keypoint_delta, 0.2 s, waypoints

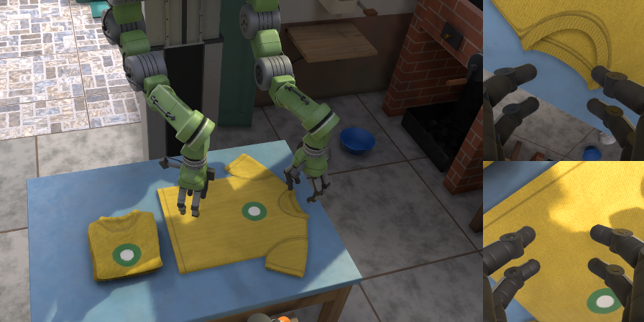R -43 1016 908, 0 100 1, 20 -1 98, 50, tips 18 -33 147, 18 33 147, -18 33 147, -18 -33 147. L 267 1040 1002, 0 100 1, -77 0 64, 50, tips 18 33 146, 18 -33 146, -18 -33 146, -18 33 146. Base. Camera 1096, 6 68 73, 100 -8 0

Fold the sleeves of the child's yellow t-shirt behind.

R496507477509499497492500499t500500500i500501500m500501500r500499500 L495502478504500509497499489t500500500i500499500m500499500r500501500 B500500500
